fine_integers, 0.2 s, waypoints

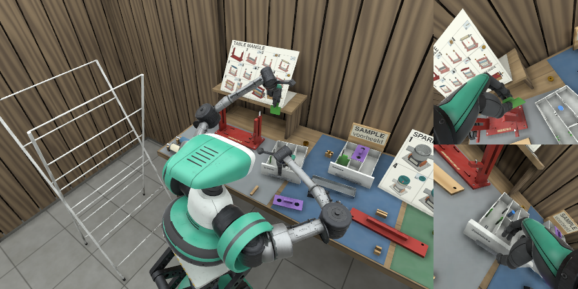R 516 68 70, 2 1 -100, 85 53 3, 40, tips 15 19 125, 24 74 125, 6 74 125, -10 40 66, -21 38 58. L 638 256 306, 1 0 -100, -87 -49 -1, 4, tips 15 -36 125, 23 -53 126, 6 -55 126, -10 -43 55, -22 -42 51. Base. Camera -230 -565 1022, 40 66 -63, 82 -57 -7
51555,6780,6994,15176,27340,357,4003,1503,1922,12458,2366,7420,12518,575,7430,12495,-1000,4016,6567,-2109,3812,5814,63813,25585,30594,-27063,15795,-99,356,1487,-3555,12452,2340,-5301,12563,608,-5520,12558,-1006,-4319,5549,-2196,-4191,5087,0,0,0

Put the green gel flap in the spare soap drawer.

51799,6224,9451,15166,27334,363,3983,1513,1932,12459,2361,7347,12517,564,7359,12496,-1007,4075,6535,-2102,3888,5850,62125,23345,27246,-27082,15804,-70,0,1830,-4750,12070,2131,-4391,12192,586,-5181,12418,-1019,-4349,5527,-2131,-4104,5149,4,-2,0
